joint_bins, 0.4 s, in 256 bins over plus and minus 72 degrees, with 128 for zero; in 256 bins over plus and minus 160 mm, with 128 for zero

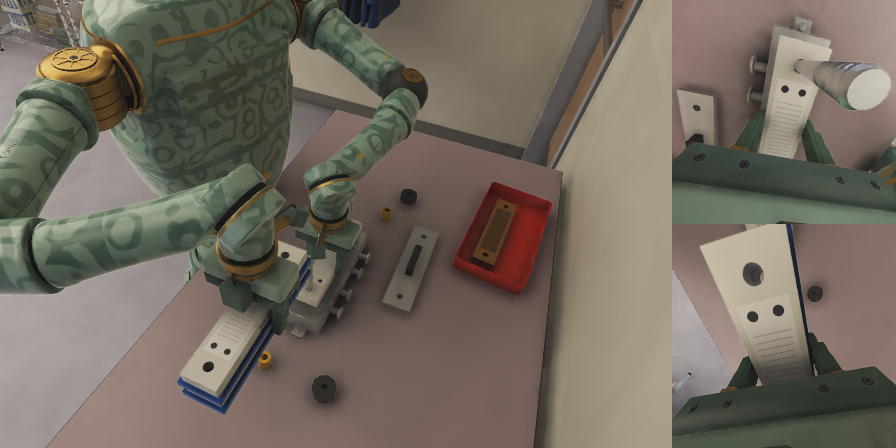R joints 88 58 -75 110 132 -123 -9, 441 -289 230, 0 0 -100, 97 23 0, 59. L joints 80 2 -95 89 107 -101 43, 387 -61 82, -1 0 -100, -97 -23 1, 49. Torso joints 380. Base. Camera 705 -496 752, -40 57 -72, 79 61 5

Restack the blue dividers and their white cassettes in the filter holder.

128 128 128 128 128 128 128 115 123 127 126 124 123 131 125 90 128 128 128 128
